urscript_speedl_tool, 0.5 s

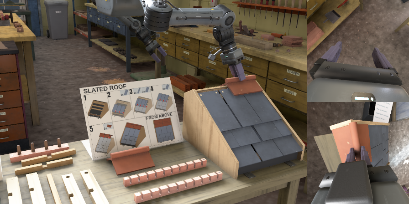R 376 405 1418, 40 91 -12, 41 -29 -87, 21. L 63 531 2349, 66 74 -12, -44 25 -86, 94. Base. Camera 671, 0 35 94, 100 -1 0

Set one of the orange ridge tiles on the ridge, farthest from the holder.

speedl(in_tool([-0.003, -0.003, 0.007, 0.01, 0.00, 0.00]), a=5) # right
rq_move(255) # right
speedl(in_tool([0.000, 0.000, 0.000, 0.00, 0.00, 0.00]), a=5) # left
rq_move(0) # left
set_base([0.000, 0.000, 0.000])
